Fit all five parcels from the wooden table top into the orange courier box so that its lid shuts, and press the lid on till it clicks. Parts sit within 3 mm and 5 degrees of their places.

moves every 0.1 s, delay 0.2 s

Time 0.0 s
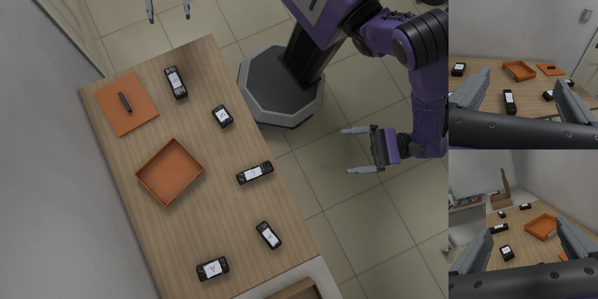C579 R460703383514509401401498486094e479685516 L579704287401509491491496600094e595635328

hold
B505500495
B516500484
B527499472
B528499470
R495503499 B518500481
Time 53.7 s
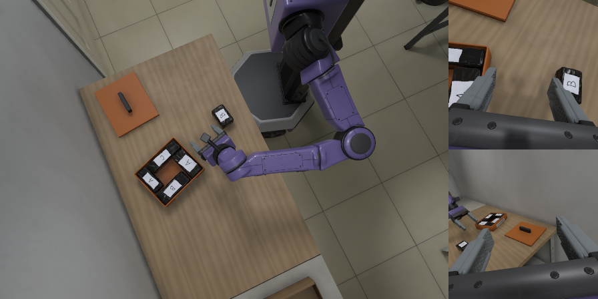C579 R436703437466509406406498534094e515685546 L486754313454569556578501563077e595714298

L532506540502505501500
L522505528502504501500
L512503516
hold
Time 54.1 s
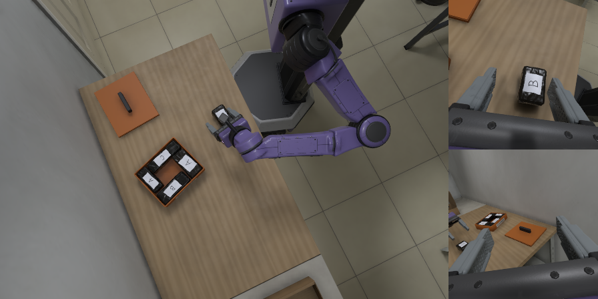C579 R437703438466509406406498534094e515685546 L498755327456568559581501559077e605715307

hold
hold
L498506503500501500482
L496512505
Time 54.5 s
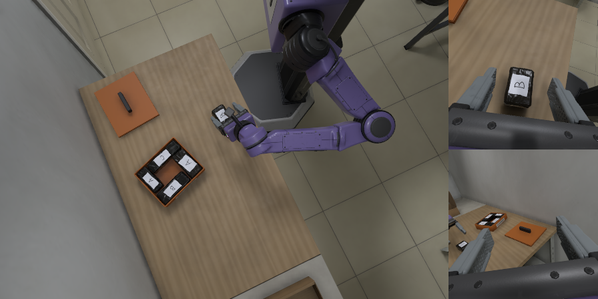C579 R436703437466509406406498534094e515685546 L500756330457567561582501557077e606715308

L495520508
L495523508
L496523506500500499500
L497519504
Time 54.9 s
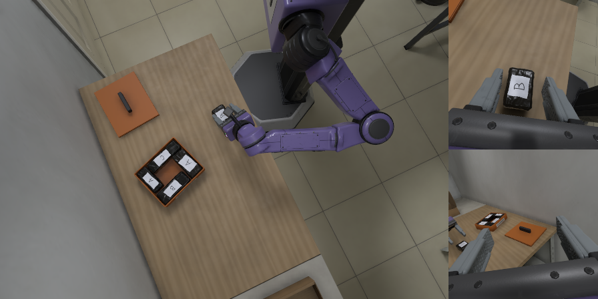C579 R436703437466509406406498534094e516685546 L498760332458567561583501556059e605716307

L498513502
hold
hold
hold
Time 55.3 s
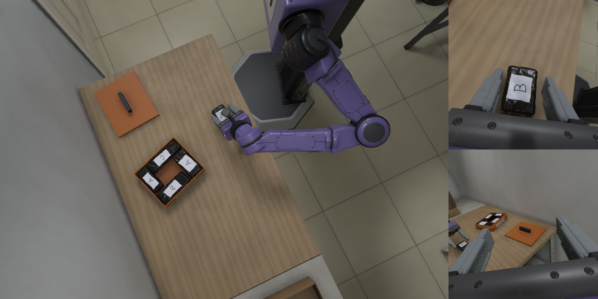C579 R436703437466509406406498534094e516685546 L497766333458567561583500556059e603716305

hold
L500500500500500500493
hold
L500500500500500500493
L500500500500500500493
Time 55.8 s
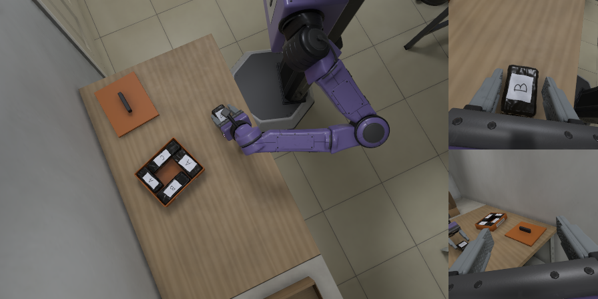C579 R436703437466509406406498534094e516685546 L497766333458567561583500556052e603716305

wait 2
L500497500500500500493
L500492500500500500504
L498484498500497500500
L493475494500493500500
